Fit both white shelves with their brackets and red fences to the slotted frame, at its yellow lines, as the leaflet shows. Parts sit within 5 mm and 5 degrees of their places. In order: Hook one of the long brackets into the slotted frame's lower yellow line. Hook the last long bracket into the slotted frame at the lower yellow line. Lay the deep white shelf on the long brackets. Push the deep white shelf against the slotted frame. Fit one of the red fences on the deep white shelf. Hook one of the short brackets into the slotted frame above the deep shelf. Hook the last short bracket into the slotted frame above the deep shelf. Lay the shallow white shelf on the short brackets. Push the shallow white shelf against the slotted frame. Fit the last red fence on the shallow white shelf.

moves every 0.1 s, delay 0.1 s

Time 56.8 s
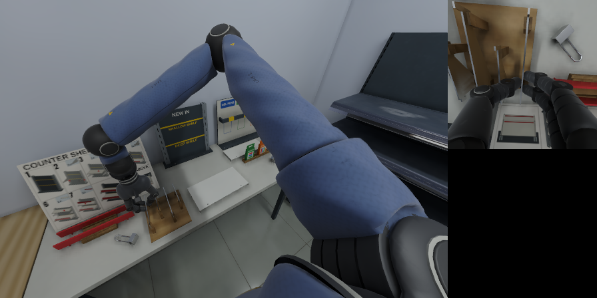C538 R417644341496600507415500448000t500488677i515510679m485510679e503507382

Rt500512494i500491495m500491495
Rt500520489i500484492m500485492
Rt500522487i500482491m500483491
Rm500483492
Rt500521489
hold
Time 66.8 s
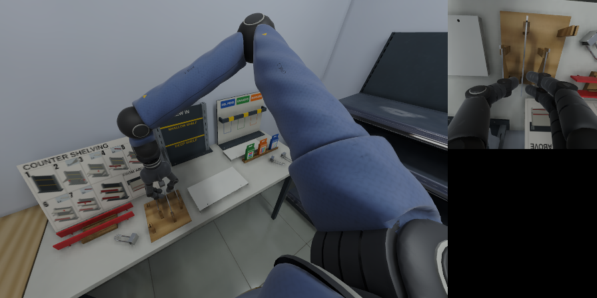C538 R435637353496600508414500448013t500482676i515517678m485517678e526502386

R500516499
R500513499
R500507498
hold
hold
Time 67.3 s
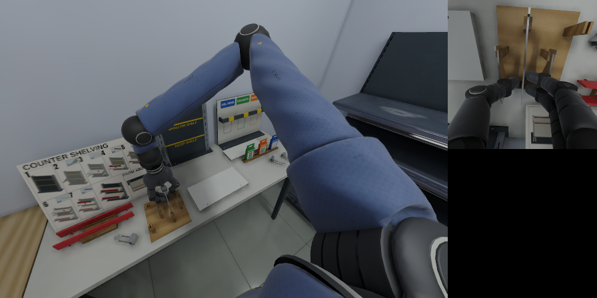C538 R436644352496600508414500448012t500482676i515516678m485517678e524507388

R499499499t500504500i500497500m500495499
Rm500494499
Rt500505500i500496500
Rt500505500i500496500m500495500
Rt500504500i500496500m500496500
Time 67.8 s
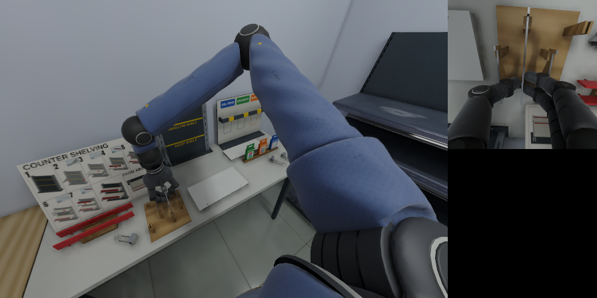C538 R435644353496600508414500448004t500486676i515513678m485512678e524507388

Rt500505500i500496500m500496500
Rt500499500i500496500m500501500
Rt500505498i500498499m500497499
Rt500513493i500491495m500489495
Rt500522489i500485493m500483492
Rt500523488i500483492m500482491
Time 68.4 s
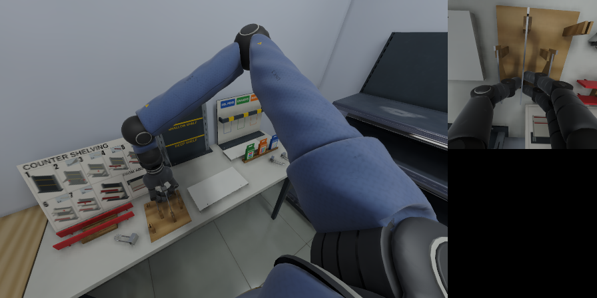C538 R435644353496600508414500448000t500489676i515510678m485510678e524507388

hold
Rt500521489
hold
hold
R500488499e502491497
R500476499
